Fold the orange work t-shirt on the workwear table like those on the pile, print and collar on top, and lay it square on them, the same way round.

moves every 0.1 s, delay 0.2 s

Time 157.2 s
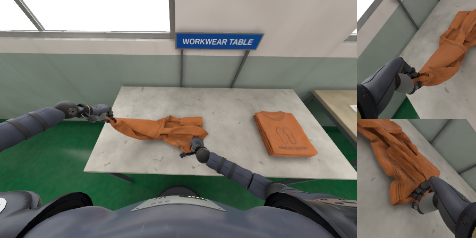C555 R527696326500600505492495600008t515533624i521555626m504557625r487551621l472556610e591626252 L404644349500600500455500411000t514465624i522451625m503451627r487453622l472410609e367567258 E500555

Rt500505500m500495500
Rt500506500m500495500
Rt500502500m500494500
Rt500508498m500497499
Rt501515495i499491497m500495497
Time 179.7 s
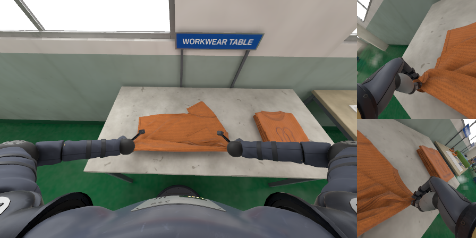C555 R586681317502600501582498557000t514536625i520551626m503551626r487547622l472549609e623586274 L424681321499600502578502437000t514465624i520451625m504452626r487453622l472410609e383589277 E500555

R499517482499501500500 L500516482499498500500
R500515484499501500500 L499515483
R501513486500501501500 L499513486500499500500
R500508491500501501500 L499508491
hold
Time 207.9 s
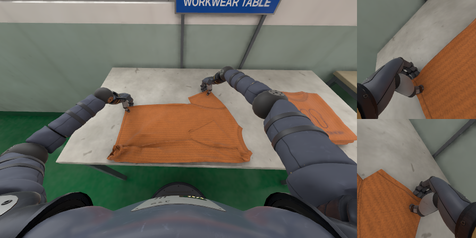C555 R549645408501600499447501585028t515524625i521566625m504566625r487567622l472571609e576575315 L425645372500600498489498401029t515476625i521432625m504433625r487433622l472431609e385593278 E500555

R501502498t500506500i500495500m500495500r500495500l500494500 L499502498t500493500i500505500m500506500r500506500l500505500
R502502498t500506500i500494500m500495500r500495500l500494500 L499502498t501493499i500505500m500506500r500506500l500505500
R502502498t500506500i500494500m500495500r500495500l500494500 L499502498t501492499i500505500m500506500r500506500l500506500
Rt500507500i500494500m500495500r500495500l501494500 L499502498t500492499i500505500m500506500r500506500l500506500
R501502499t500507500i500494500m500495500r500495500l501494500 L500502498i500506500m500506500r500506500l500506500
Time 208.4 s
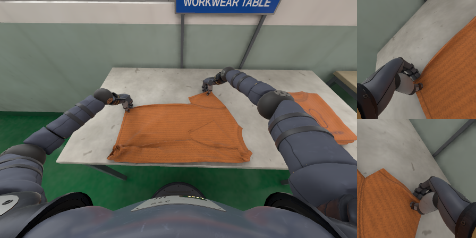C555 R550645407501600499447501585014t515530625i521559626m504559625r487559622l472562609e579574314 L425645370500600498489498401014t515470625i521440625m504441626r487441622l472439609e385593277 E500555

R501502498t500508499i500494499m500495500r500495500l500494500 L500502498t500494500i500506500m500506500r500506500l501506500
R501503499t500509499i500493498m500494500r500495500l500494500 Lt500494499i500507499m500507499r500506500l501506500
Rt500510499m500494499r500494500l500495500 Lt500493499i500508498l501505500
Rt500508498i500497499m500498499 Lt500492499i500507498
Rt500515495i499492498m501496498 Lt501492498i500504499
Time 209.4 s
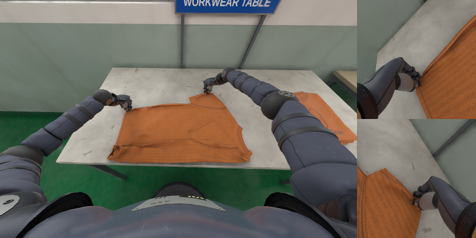C555 R551645406501600499447501585000t516538626i522551626m504550626r487547622l472549610e582574313 L425645369500600498489498401000t515462625i521448626m503450627r487453622l473451609e384593275 E500555

Lm502508496
hold
Rt501522492m500494497
R500502500
R500501500501500501500 L500501501501500500500
R500500501 L500500502
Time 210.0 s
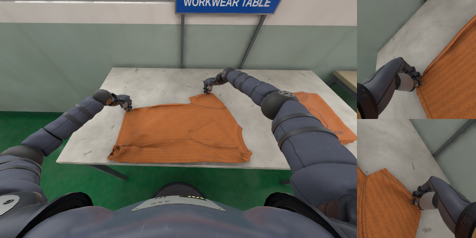C555 R551645406501600499447501585000t516539625i523551626m503549626r487547622l472549610e582574313 L425645369500600498489498401000t516462625i523449626m504450627r487453622l473451609e384593275 E500555

R501499502502501502500 L500498503502500500500
R501497502503500502500 L500497504503500499500
R501496502504500502500e508497498 L500496504503500499500
R500495502504500502500 L501495504503500500500
R501495503504500503500 L501496505503500500500
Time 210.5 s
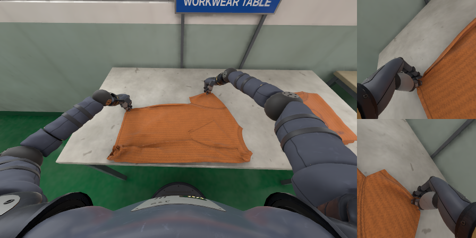C555 R551644406498600503447497585000t515539625i524551626m503549625r487547622l472549610e584574312 L425644370500600502489502401000t516462625i523449626m504450627r487453622l473451609e384593274 E500555

R501497504504500503500t502522492 L500497506504501500500
R501497505504500503500i496487495 L500496507504500499500
R501496505504500503500 L500496508504500499500
R501496505505500503500 L500497509504500500500
R501496506505500503500 L500497511504500500500
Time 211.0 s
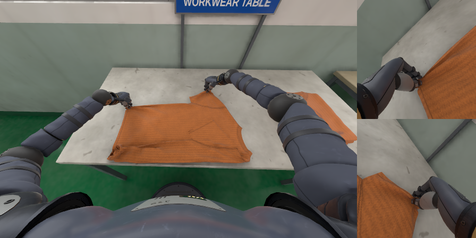C555 R551642408493599510447488584000t515540625i522552626m503548625r487547622l472549610e587575311 L425642374501600508489508401000t516462625i523449626m504450627r487453622l473451609e384593274 E500555

R501497507505500503500 L501497512504500500500
R500497508505500503500 L501497512504500499500
R500498508505500503500 L500498513504500499500
R501498508504500503500 L500498514504500500500
R501499508504501503500 L500498514503500500500
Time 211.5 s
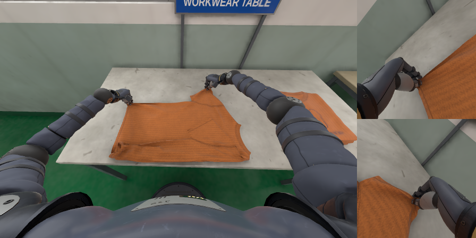C555 R551640412487597519448477583000t514540625i521551626m503548625r487547622l472549610e587577310 L425641380502599515489515402000t516462625i523449626m504450627r487453622l473451609e386594276 E500555

R501499509504500502500 L500498515503500500500
R501499509504500502500 L500499515504500500500
R501499509504500502500 L500499514504500499500
R501500508504500502500 L500500513503500499500
R500500508504500502500 L500500513503500500500
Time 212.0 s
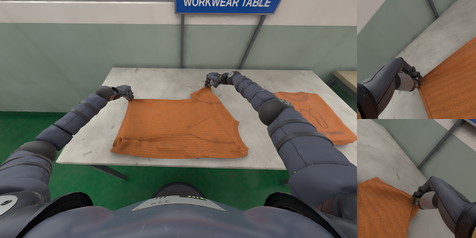C555 R551639417483595526450469581000t514539625i521551626m503548625r487547622l472549610e582580310 L426640388502598522489522403000t516462625i523449626m504450627r487453622l473451609e389595280 E500555

R501500508503501502500 L500500511
R500500506502500501500 L501499510502500500500
L500500506
hold
hold
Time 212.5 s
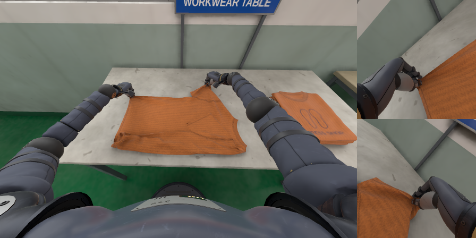C555 R552639421480593531451463579000t514539625i521551626m503548625r487547622l472549610e572580313 L426639394503597526489526404000t516462625i523449626m504450627r487453622l473451609e393596284 E500555

hold
hold
hold
R501497498500502500500
R501493493500503500500 L500499500
R501492489500503500500 L500498500
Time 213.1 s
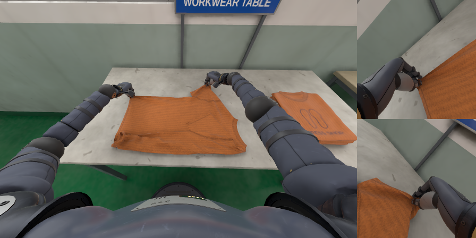C555 R552639421480593531451463579000t514539625i521551626m503548625r487547622l472549610e571580313 L426640394503597526489526404000t516462625i523449626m504450627r487453622l473451609e393596284 E500555

R500490487499503500500 L500498500501500499500
R498488485498504499500 L499499499
R497486484498504499500e531471494 L498499499501499500500
R498486482498504500500e525464498 L498498499
R500487482498505500500e520463498 L499498498501500500500
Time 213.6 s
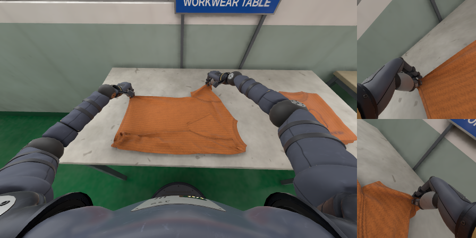C555 R552634416484594531456465582000t514539625i521551626m503548625r487547622l472549610e592578308 L426639394504596526489527404000t516462625i523449626m504450627r487453622l473451609e392596283 E500555

R499487480497505500500e517469496 L500497498
R498486479497505500500e518483492 L499498498501500500500
R499483479497506500500e519492489 L499497498
R500482478498506499500 L499497497501499500500
R499479478498506499500 L500495496
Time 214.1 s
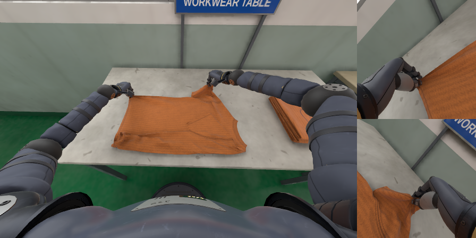C555 R551627405487595529462468587000t514539625i521551626m503548625r487547622l472549610e603562305 L425638394503596528489528405000t516462625i523449626m504450627r487453622l473451609e392596282 E500555

R499480477498507500500 L499494492501500500500
R498478477498507500500 L498492490502500500500
R499477476497506499500 L498491487
R499475475497506499500 L499491484501500499500
R499475475497506499500 L499490483
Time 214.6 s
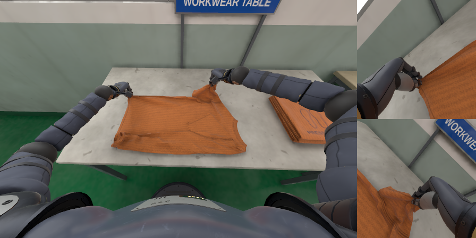C555 R551616393492596527473472592000t514539625i521551626m503548625r487547622l472549610e613560298 L424635390503595530490530405000t516462625i523449626m504450627r487453622l473451609e389596279 E500555

R498475474498506500500e509486491 L500490481501499500500e487494486
R499476474498507500500 L499489480501499500500
R500479474497507499500 L499490478501500500500
R499483474497506499500 L499490478501500500500
R499488474498506500500 L499493477501500500500
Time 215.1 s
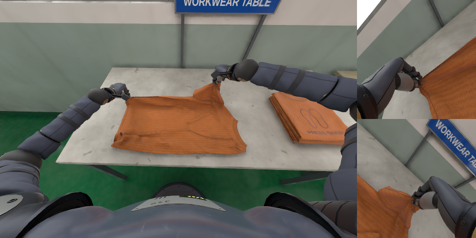C555 R551603379496597524485475596000t514540625i521551626m503548625r487547622l472549610e619553292 L424629381503595532491532406000t516462625i523449626m504450627r487453622l473451609e382594271 E500555

R498493474498507500500 L500497477501500500500
R499498474498507500500 L500502478501500499500
R499505474498506500500 L499508478501499499500
R499512474498506500500e501501498 L499512478501499500500
R499517474498507500500 L500513480502500500500
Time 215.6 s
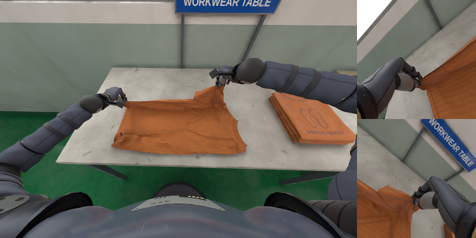C555 R550597365499598521497479598000t514540625i521552626m503548625r487547622l472549610e622551289 L424627369504594535492535407000t516462625i523449626m504450627r487453622l473451609e376591261 E500555

R499520475499506500500 L500512482
R499525475498506500500 L500511485501500500500
R499526475498506500500 L500509489
R499526476499506500500 L499509491501499500500
R499526476499506500500 L499508492
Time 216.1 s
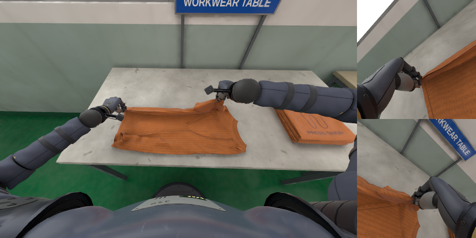C555 R550607351501598518508482598000t514540625i521552626m503548625r487547622l472549610e623555288 L424633359504593537492537408000t516462625i523449626m504450627r487453622l473451609e374591252 E500555

R499524477498505500500e496509503 L500507494501500500500
R499522478498505500500 L500505496501500500500
R499520479499505500500 L500504497501500500500
R499520478499505500500 L500502498501499500500
R500518480499505500500 L500502498501499500500
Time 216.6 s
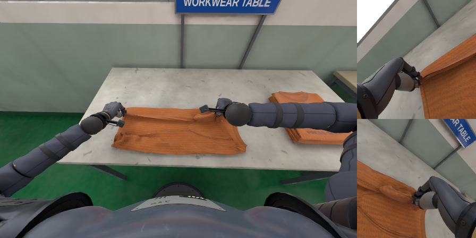C555 R549620338503599516519484597000t514540625i521552626m503548625r487547622l472549610e622561288 L423637355503592539493539408000t516462625i523449626m504450627r487453622l473451609e374593248 E500555

R500518481499505500500 L500501499501500500500
R499517482499504500500 L500501500501500500500
R499514485499503500500 L500501499
R500507491
R500502497
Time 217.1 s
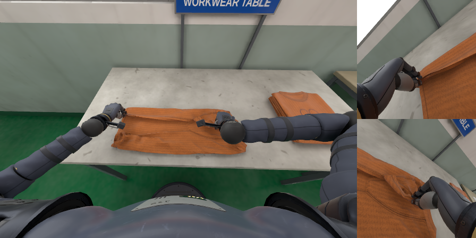C555 R549630327504599514528485595000t514540625i520552626m503548625r487547622l472549610e619569289 L423638354503591541494541409000t516461625i523449626m504450627r487453622l473451609e374594246 E500555

hold
hold
hold
R500502498500501500500 L500501500499500500500
R500505495 L500502500498500500500
R500508493499501500500 L500503500497500500500
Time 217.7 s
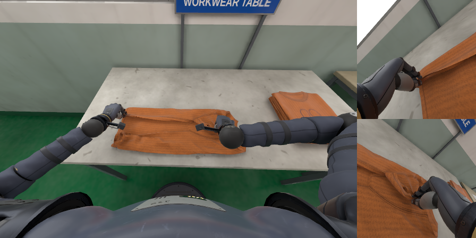C555 R549632325504599514529486595000t514540625i520552626m503548625r487547622l472549610e619571289 L423638354503591541494541409000t516461625i523449626m504450627r487453622l473451609e374594246 E500555

R500509492498502500500e498503502 L500503500496500501500
R500510491e497504502 L500503500496500501500
R500509492499502500500 L501503500496500500500
R500508492499502501500 L501503500496500500500
R501506494 L501502499497500500500
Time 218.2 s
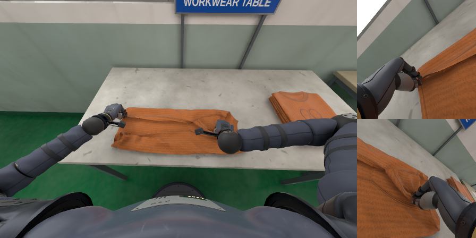C555 R549637320504599512532488594000t514540625i520552626m503548625r487547622l472549610e618573289 L423640354502594535494535406000t516462625i523449626m504450627r487453622l473451609e374593248 E500555

R501504496499501500500
L500500500
hold
hold
hold
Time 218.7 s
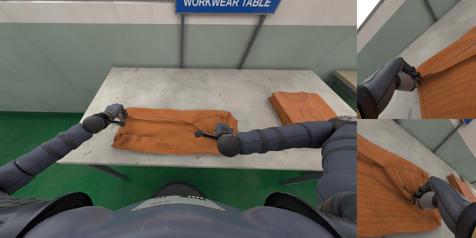C555 R549639318504599510534489593000t514540625i520552626m503548625r487547622l472549610e617575289 L423641354502595531494532405000t516462625i523449626m504450627r487453622l473451609e374592250 E500555

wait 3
R500500499499500501500t502521492m501496498 L500500499496499501500t501480492i497511496r500499500l499499500
R500501498497500501500t502509496i500497499m501505500r499509501l499506501 L500501498493499501500t500491496i498501499m499498498r499492501l497492501
R500501497497500501500t501490499i501514501m500518501r499522501l498521501 L500501498492500500500t500510499i498485501m499483500r498476502l497483502
R500501497497500501500t501478499i500525499m500528500r500526501l500529500 L499501497492500500500t500522500i499476500m500471501r500470501l499474500
R500501496496500501500t501475499i500525498m500523500r501522499l501522499 L499500496491500501500t500525500i499476499m501478500r500480499l501480499
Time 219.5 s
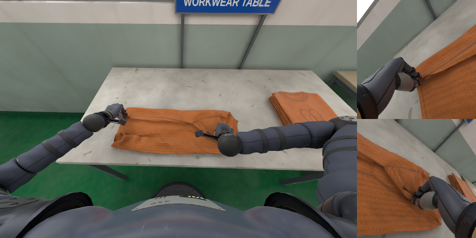C555 R549639318503600508534491594000t514539625i521552626m503549625r487549622l472551610e618575289 L423641353501596527494527404000t515462625i522449626m504450626r487451622l472449610e374592252 E500555

R500501495496500501500t500484499i500516498 L500501495491500501500t500515500m501488499r502490498
R500502494497500502500t500494500i500505500m501504500l501504499 L499501495492500501500i500494499l502493499
R500502494497500502500 L499501494492500501500
R500501494497500501500 L499500494492500500500
R499500494497499501500 L500500494492500500500e499494507
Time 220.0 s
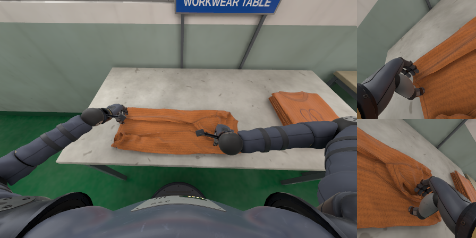C555 R549640315501600502534498594047t515516624i521578625m504577625r487578622l472579610e619574287 L423642350500599511494511401047t515484624i521422626m504423626r487422622l471423610e374590255 E500555

R499500493496499501500 L500500494492500501500
R500500493496500501500 L500500494492500501500
R500500492 L500500492495500500500
R499500492 L500500491
R499500491 L499499491
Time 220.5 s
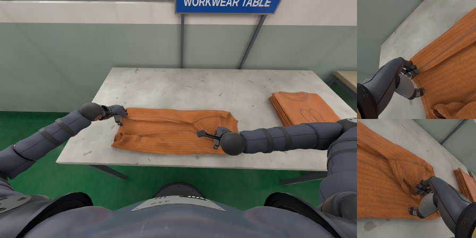C555 R549640312499600495533505594047t515516624i521578626m504577625r487578622l472580609e620574286 L423642346499600496494496400047t515485624i521422625m504423626r488422622l472420609e374588259 E500555

R499500491e500500501 L499500491
R500500491e500499501 L499500491
R500500492 L500500491
R499500495 L500500494
hold
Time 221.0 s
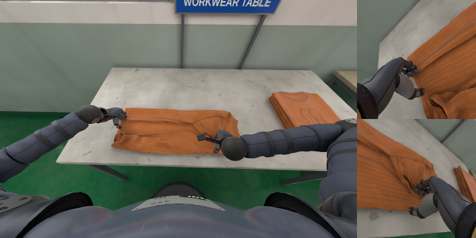C555 R548640307498600495533505594047t515516624i521578626m504577625r487578622l472580609e620575286 L422642341499600495494495400047t515485624i521422625m504422626r488422622l472420609e372585256 E500555

hold
hold
hold
hold
hold
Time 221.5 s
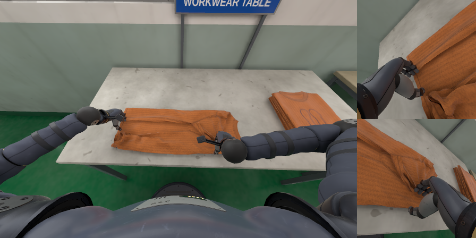C555 R548640306498600495533505594047t515516624i521578626m504577625r487578622l472580609e620575286 L422642340499600495494495400047t515485624i521422625m504422626r488422622l472420609e371584255 E500555

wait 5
R500498500 L500498500
R500493500e501493499 L500492500e500492501
R500486500e501485499 L500485500e500484500
R500479499e501478499 L500479500e500479500
R500475499e501476500 L500475500e500477500
R500472500e501475500 L500472500e499475501
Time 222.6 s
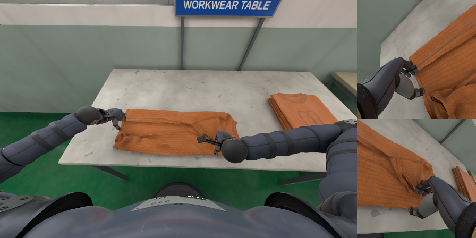C555 R548640306498600495533505594047t515516624i521578626m504577625r487578622l472580609e620576286 L422642340499600495494495400047t515485624i521422625m504422626r488422622l472420609e371585255 E500555

R500474500e501476500 L500474500e499476500
R500476500e501477500 L500476500e500477500
R500477500e501477500 L500477500e500478500
R500479500e500478500 L500479500e500478500
R500479500e500478500 L500479500e500478500
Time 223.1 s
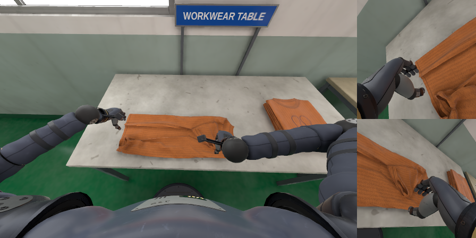C555 R548638306498600495533505594047t515516624i521578626m504577625r487578622l472580609e620576286 L422640340499600495494495400047t515485624i521422625m504422626r488422622l472420609e371585255 E500555

R500478500e500477500 L500478500e500478500
R500478500e500477500 L500478500e500478500
R500482500e500479500 L500482499e500479500
R500489500e500485499 L500489499e501485500
Re500493500 L500496500
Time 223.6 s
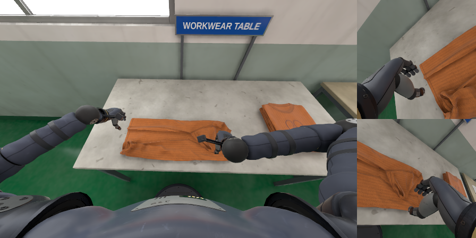C555 R548639306498600495533505594047t515516624i521578626m504577625r487578622l472580609e620576286 L422641340499600495494495400047t515485624i521422625m504422626r488422622l472420609e371585255 E500555

hold
R500499500
hold
hold
B500500502
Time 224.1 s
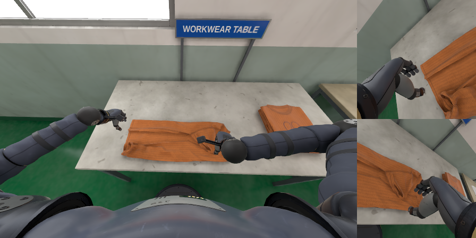C555 R548640306498600495533505594047t515516624i521578626m504577625r487578622l472580609e620575286 L423643340499600495494495400047t515485624i521422625m504422626r488422622l472420609e371584255 E500555

L500499500 B500500513
B500500529
L498500499 B500500542
R498499500 B500500541
B500500528
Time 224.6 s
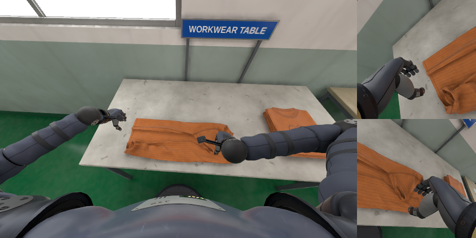C555 R548640306498600495533505594047t515516624i521578626m504577625r487578622l472580609e620575284 L422642340499600495494495400047t515485624i521422625m504422626r488422622l472420609e371584257 E500555

L501499500
L503499501
R503501500
hold
L499500500
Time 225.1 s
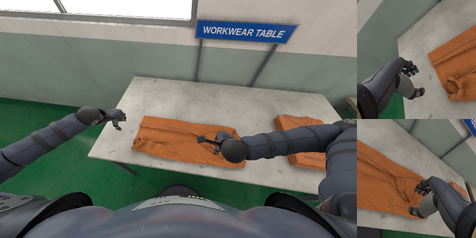C555 R548640306498600495533505594047t515516624i521578626m504577625r487578622l472580609e619575287 L422642340499600495494495400047t515485624i521422625m504422626r488422622l472420609e371584255 E500555

hold
hold
hold
R495500503500497500500 L502500502500503500500
R487499505500493500500 L502500505500506500500
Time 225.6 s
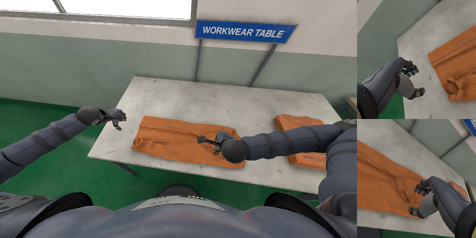C555 R548640306499600495533505594047t515516624i521578626m504577625r487578622l472580609e620575286 L422642340499600495494495400047t515485624i521422625m504422626r488422622l472420609e371584255 E500555

R482498507500491500500 L503500506500508500500
R481498508501491500500 L503500507500510499500
R480499508501490500500 L504500507501511499500
R478499508500488501500 L505499508501511500500
R476499509500487501500e486495515 L505499508500512500500
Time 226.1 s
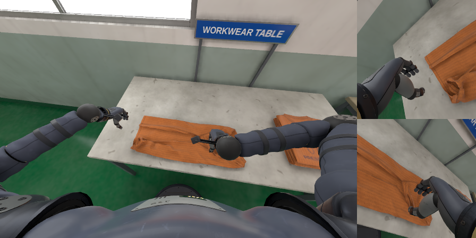C555 R541640309499600495520505598047t515516624i521578626m504577625r487578622l472580609e616576290 L424642343499600495480495402047t515485624i521422625m504422626r488422622l472420609e372585257 E500555

R474499509501487500500 L505500509500513499500
R471499510501487500500 L505500510501513499500
R470499510500486501500 L505500510501514500500
R469499510500485501500 L506500510500515500500
R468500509501485501500e480497515 L506499510500515499500
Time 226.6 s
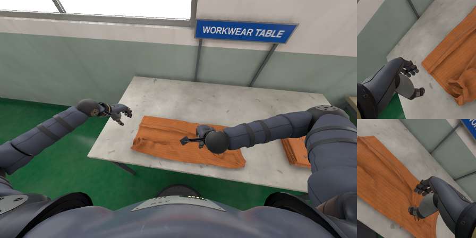C555 R526640314500600496496504600047t515516624i521578626m504577625r487578622l472580609e608575298 L427642348499600496458496409047t515485624i521422625m504422626r488422622l472420609e373585260 E500555

R467500509501484501500e477496515 L506499511501515499500
R465500510501484500500e478496515 L506500511501515500500
R463500510501484500500e476498514 L505500511500516500500
R463501509500484501500e477496513 L505500511500516500500
R463501509500484501500 L506500511501516499500
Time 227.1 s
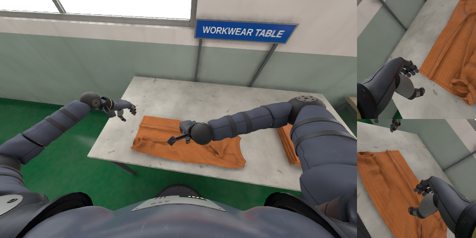C555 R508640319501600497467503594047t515516624i521578626m504577625r487578622l472580609e596574307 L430642354498600497434497425047t515485624i521422625m504422626r488422622l472420609e377587267 E500555

R463501509501484501500 L507500511501516499500
R462502508501484501500 L506499511500516500500
R461502507501484501500e471496510 L506500510500516500500
R461502507501485501500e470495509 L506500511501515500500
R462502507500485501500e470494508 L506499511501515499500
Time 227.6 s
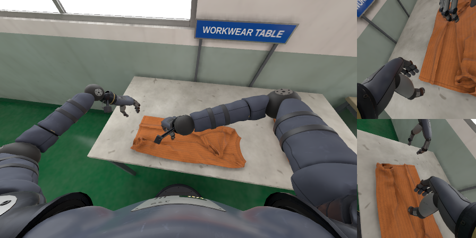C555 R487641324501600498440502580047t515516624i521578626m504577625r487578622l472580609e582572313 L433642360499600498414498449047t515485624i521422625m504422626r488422622l472420609e383590276 E500555

R463503506500485501500 L506499510500515499500
R463503506501486501500 L506500509500514500500
R464502506501486501500 L505499510501513500500
R466502506501487500500 L504499509501513500500
R467503505501488500500 L505500508500512500500
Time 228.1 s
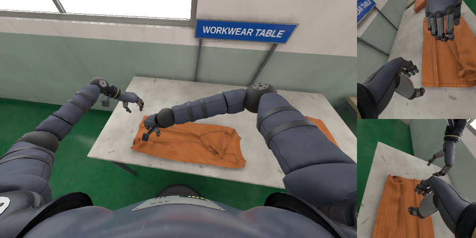C555 R466642328500600499420501560047t515516624i521578626m504577625r488579622l472580609e565570317 L436642365499600499403499474047t515485624i521422625m504422626r488422622l472420609e391591286 E500555

R468503504500488501500 L505500508500511500500
R471503504500489501500e476509496 L504500508500511500500
R474502504501490501500e480516494 L504500507500510500500
R476503502501491501500e480517493 L504500506500509500500
R479502502501493501500e482515493 L503499505501507500500
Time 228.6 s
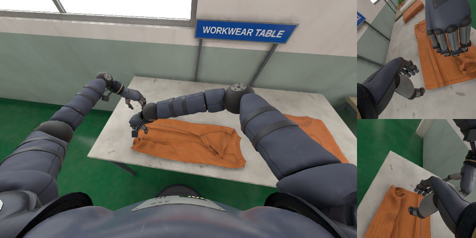C555 R449644331500600499408501540047t515516624i521578626m504577625r488579622l472580609e549570317 L439642370500600500400500496047t515485624i521422625m504422626r488422622l472420609e400589295 E500555

R488501501500496500500e490510495 L502499503501504500500
hold
hold
R501500500
hold
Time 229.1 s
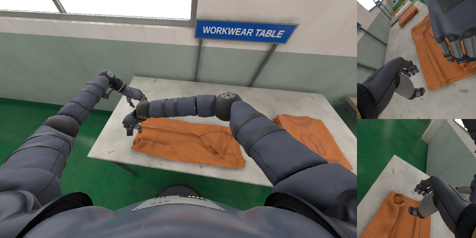C555 R442645331500600499405500532047t515516624i521578626m504577625r487579622l472580609e542577314 L440642372500600501400500505047t515485624i521422625m504422626r488422622l472420609e405588300 E500555

hold
R500502500 L499503500
R500508500e501509500 L500509500e500508501
R500517500e501518500 L501517499e500516501
R500523500e500522500 L500523500e501520500
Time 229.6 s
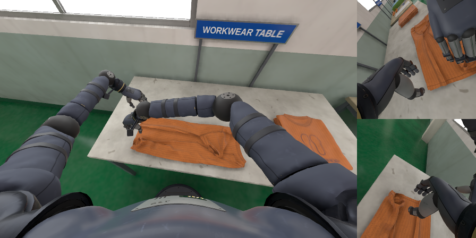C555 R442645332500600500405500532047t515516624i521578626m504577625r487579622l472580609e542577314 L440643372500600500400500504047t515485624i521422625m504422626r488422622l472420609e405588300 E500555

R500523500e500521500 L500523501e501520501
R500521499e500521500 L500521500e501521501
R500516499e501518501 L500515500500500500500e499519500
R500508500e501511502 L500508499e498512500
hold
